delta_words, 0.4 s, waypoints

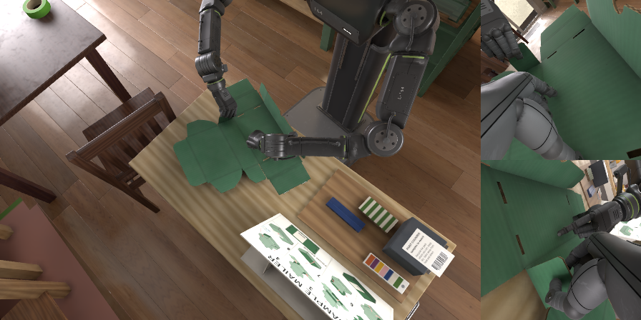R -163 1028 601, -25 93 -29, 75 0 -66, 0, tips 17 28 91, 16 41 92, 5 38 53, -8 36 47, -18 35 43. L -42 1062 493, -1 100 0, 64 0 -77, 64, tips 12 13 102, 13 -91 103, 5 -37 62, -8 -33 56, -18 -33 50. Base. Camera 1071, -10 92 38, 99 11 0

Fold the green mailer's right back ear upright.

R right 1 down 8 near 1 tipaway 0t501523485i504484485m500500500r500499501l500500500 L right 1 down 2 tipaway 2 tipleft 2 close 17t505492501i498507502m500500500r500500500l500500501 B500500500
